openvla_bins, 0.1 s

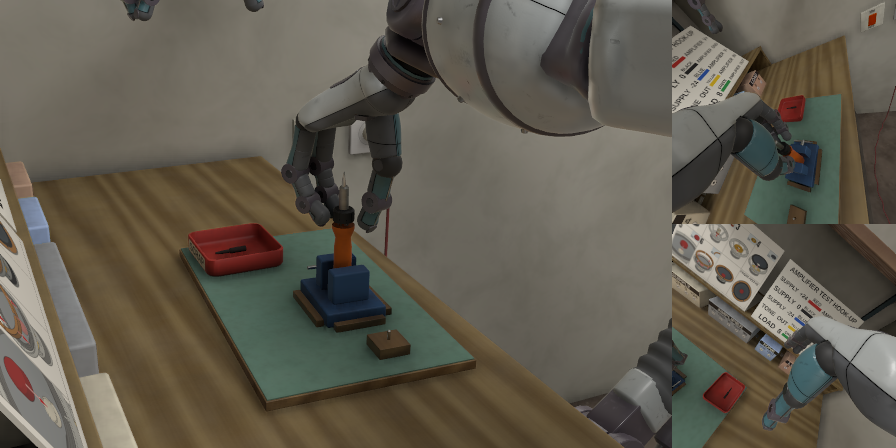R -161 -261 1015, -2 93 37, -84 19 -51, 119, tips 21 -14 152, 30 130 154, 6 130 155. L 11 -16 916, 0 93 38, 84 21 -51, 29, tips 22 -33 153, 34 -83 155, 9 -82 154. Camera 451, 2 -93 -37

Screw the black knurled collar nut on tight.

128 128 128 128 128 128 255 128 128 128 128 128 128 128 128 128 128 128 128 129 96 114 62 128 128 128 128 128 128 128 128 128
